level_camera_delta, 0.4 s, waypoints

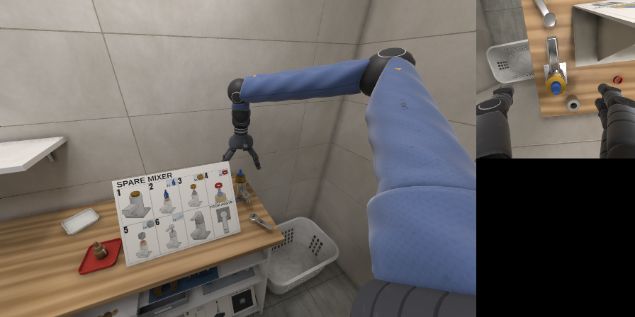R 11 436 710, 0 100 1, -99 0 -17, 152, tips 0 -90 178, 15 89 179, -15 89 179. Base. Camera 615, 0 48 88, 100 0 0

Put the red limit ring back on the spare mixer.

R488508509500479500487t500510499i500490500m500490500 B500500500
